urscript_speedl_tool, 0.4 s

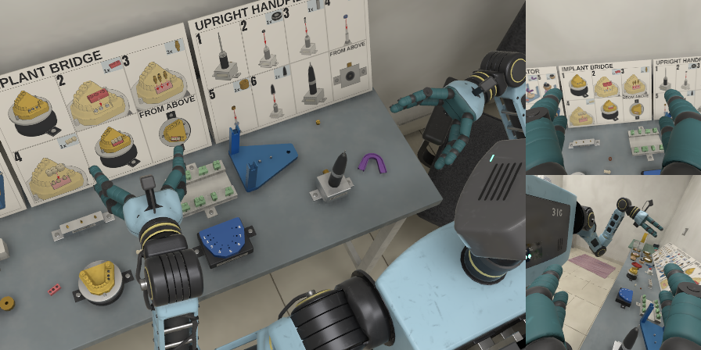R 345 917 581, -77 7 -63, -62 -28 73, 112, tips 19 -66 131, 19 66 131, -19 66 131, -19 -66 131. L -144 855 453, -32 32 89, 94 5 33, 112, tips 19 66 131, 19 -66 131, -19 -66 131, -19 66 131. Base. Camera 2032, 5 88 47, 100 -6 0

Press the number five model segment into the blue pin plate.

speedl(in_tool([0.000, 0.000, 0.003, 0.00, 0.00, 0.00]), a=5) # right
rq_move(0) # right
set_thumb([0.000, 0.000, 0.000]) # right
set_index([0.000, 0.000, 0.000]) # right
set_middle([0.000, 0.000, 0.000]) # right
set_ring([0.000, 0.000, 0.000]) # right
speedl(in_tool([-0.001, -0.003, 0.000, 0.00, 0.00, 0.00]), a=5) # left
rq_move(0) # left
set_thumb([0.000, 0.000, 0.000]) # left
set_index([0.000, 0.000, 0.000]) # left
set_middle([0.000, 0.000, 0.000]) # left
set_ring([0.000, 0.000, 0.000]) # left
set_base([-0.041, 0.287, -0.030])
